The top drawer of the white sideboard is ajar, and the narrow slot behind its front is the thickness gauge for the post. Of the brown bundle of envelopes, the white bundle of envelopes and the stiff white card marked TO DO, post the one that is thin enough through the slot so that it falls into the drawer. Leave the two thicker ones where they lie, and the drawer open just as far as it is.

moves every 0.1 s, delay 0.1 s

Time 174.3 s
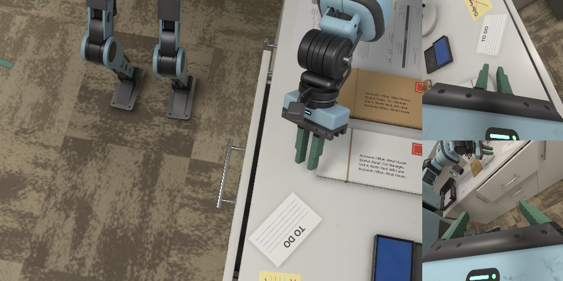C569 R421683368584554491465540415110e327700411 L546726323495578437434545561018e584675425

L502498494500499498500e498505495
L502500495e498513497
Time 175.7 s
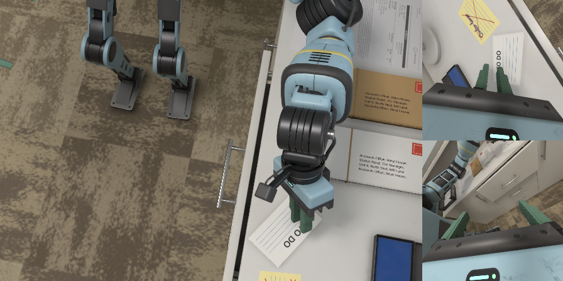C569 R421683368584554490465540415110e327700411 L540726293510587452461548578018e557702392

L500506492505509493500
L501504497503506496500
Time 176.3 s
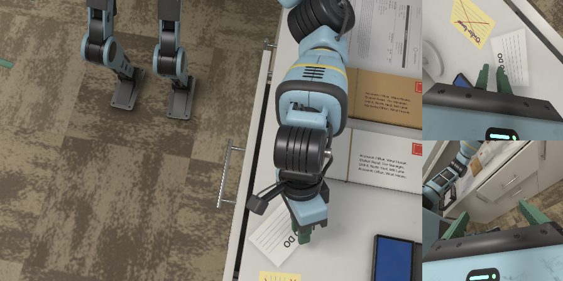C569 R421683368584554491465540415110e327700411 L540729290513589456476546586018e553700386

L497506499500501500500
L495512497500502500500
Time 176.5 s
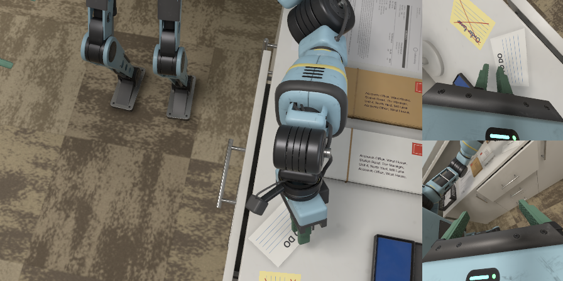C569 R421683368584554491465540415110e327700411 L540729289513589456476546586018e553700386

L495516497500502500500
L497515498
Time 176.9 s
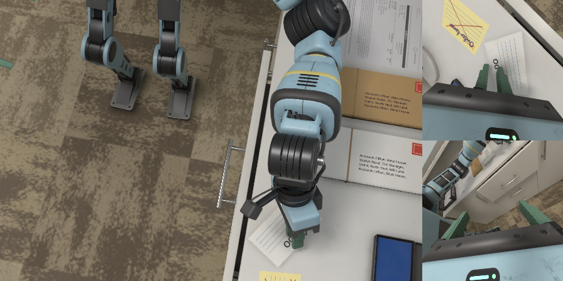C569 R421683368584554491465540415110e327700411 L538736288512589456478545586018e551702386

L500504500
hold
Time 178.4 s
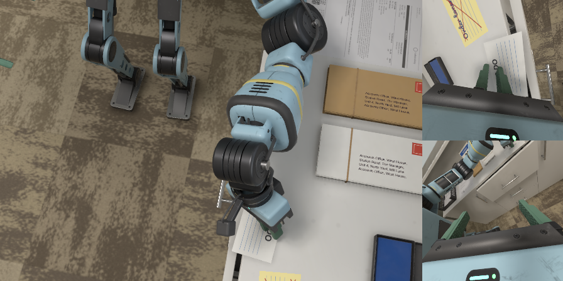C569 R421683368584554491465540415110e327700412 L528736293532589467438546563018e540705381

L495504502501495500500
hold
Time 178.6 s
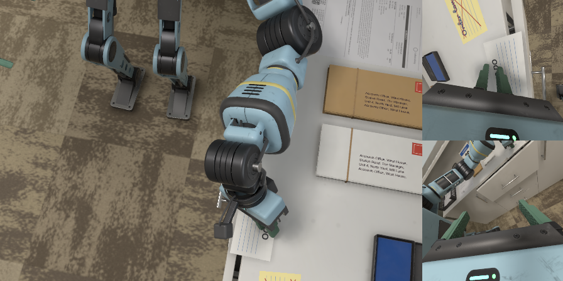C569 R421683368584554491465540415110e327700412 L527736294534589469434546559018e538705380

hold
hold
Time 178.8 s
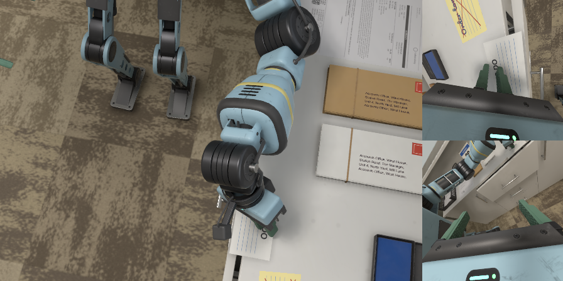C569 R421683368584554491465540415110e327700412 L526736294535589470433546558018e537706379

L496496501498500498500
L494489501495500494500
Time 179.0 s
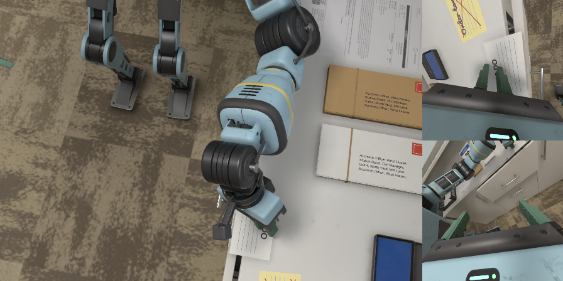C569 R421683368584554490465540415110e327700412 L526736294535589470433546558018e537706379

L492486500491501490500
L489488501489501488500
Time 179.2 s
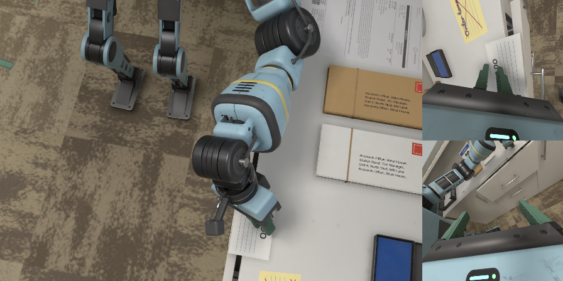C569 R421683368584554491465540415110e327700412 L524733294540585465436553555018e537706380

L485492501488501487500
L483495501488501487500e490514503
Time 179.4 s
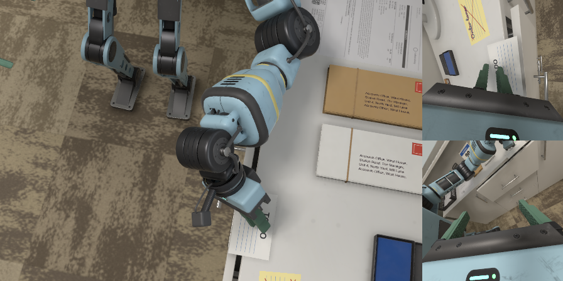C569 R421683368584554491465540415110e327700412 L522730294547577457442564551018e538707380

L482498501488501487500e486519505
L482501501488501487500e485519505
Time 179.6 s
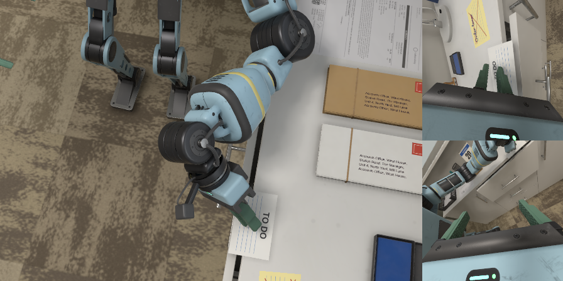C569 R421683368584554491465540415110e327700411 L517730295554568450449574545018e536710381

L483502501488501486500e485519506
L484504501488502486500e484519508
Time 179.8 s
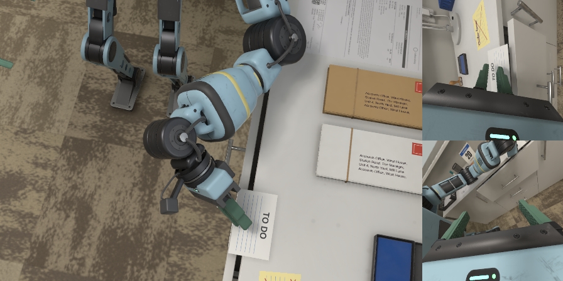C569 R421683368584554491465540415110e327700411 L514730295560557444457582538018e532714382

L486506501488502487500e485518509
L488507501488501487500e486518510
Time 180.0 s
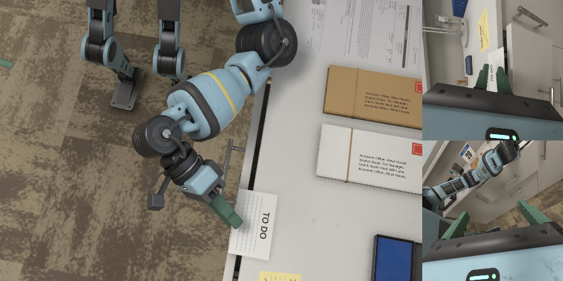C569 R421683368584554491465540415110e327700411 L510730295564545438466589530018e529718384

L490509502488501486500e486520512
L493509501488501486500e483524517
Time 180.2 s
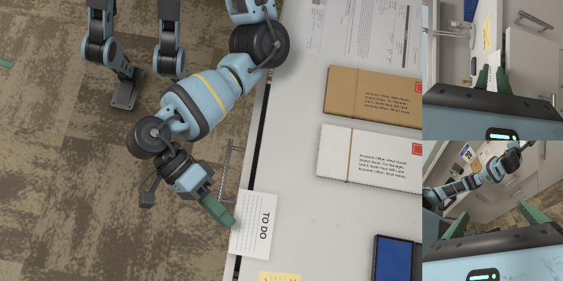C569 R421683368584554491465540415110e327700412 L507732296568533434476594522018e526722386

L496509501487502487500e478529523
L498509501488502487500e472531529
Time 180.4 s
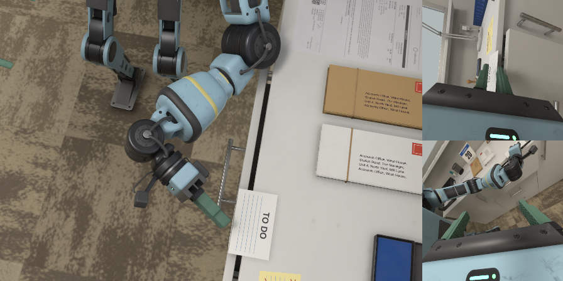C569 R421683368584554491465540415110e327700411 L506734296570520431485598513018e522727389

L499508501490501490500e468528528
L501507501493501493500e471521524
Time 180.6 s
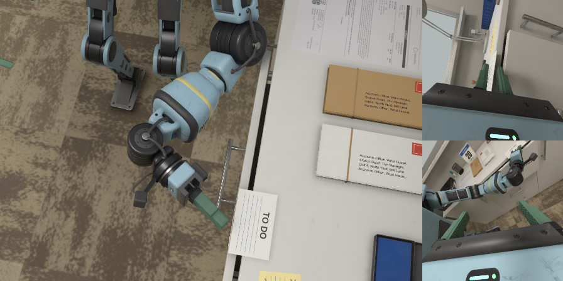C569 R421683368584554490465540415110e327700412 L506736296570507429494600505018e516734395

L502505501497501495500e482512515
L501502501e492505507
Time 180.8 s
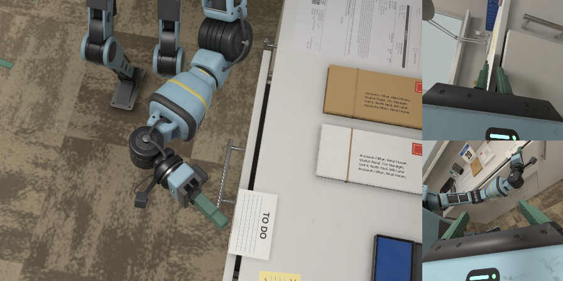C569 R421683368584554491465540415110e327700411 L506737296570501429499600501018e509739401

L500501500499500499500
L500500500
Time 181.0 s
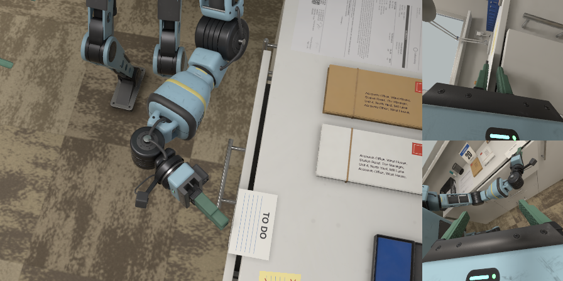C569 R421683368584554491465540415110e327700411 L506738296570500428500600500018e507740402

hold
hold
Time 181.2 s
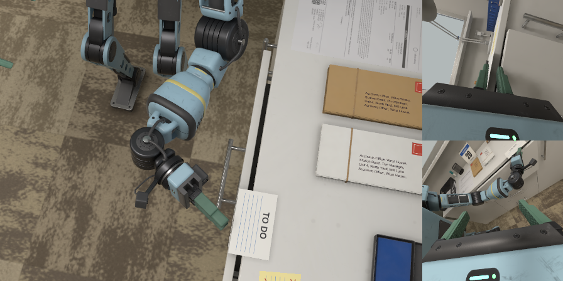C569 R421683368584554491465540415110e327700411 L506738296570500429500600500018e507740402

L502498498
L504496496
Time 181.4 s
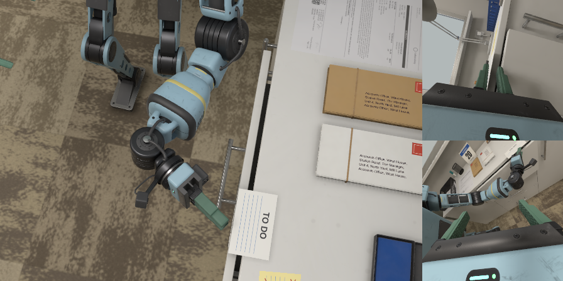C569 R421683368584554491465540415110e327700411 L506738296570500429500600500018e507740402

L509497490e498497496
L514499485e492497496
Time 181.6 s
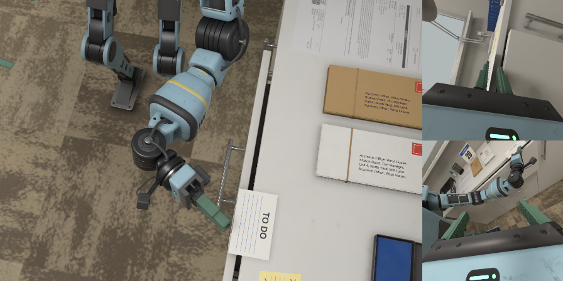C569 R421683368584554491465540415110e327700411 L507737295570500429500600500018e507740402

L513500486e491498497
L510501490e492499498
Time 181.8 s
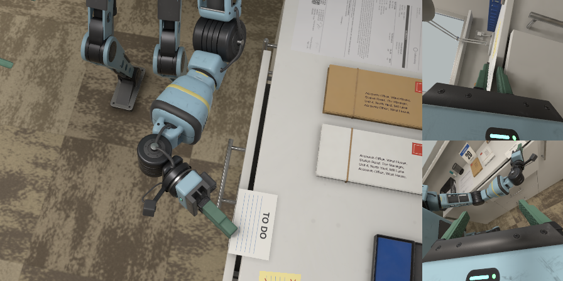C569 R421683368584554491465540415110e327700412 L511736291570500429500600500018e506739401

L505500495e495500499
L502500498
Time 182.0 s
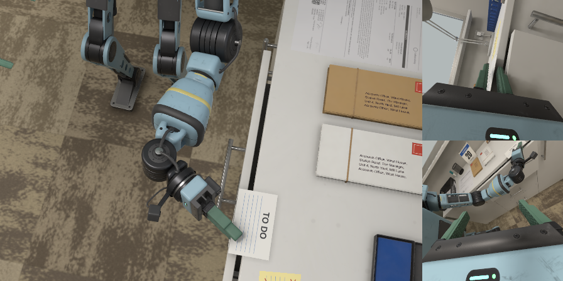C569 R421683368584554491465540415110e327700412 L513737289570500429500600500018e504739400

hold
hold
L500500501500500501497
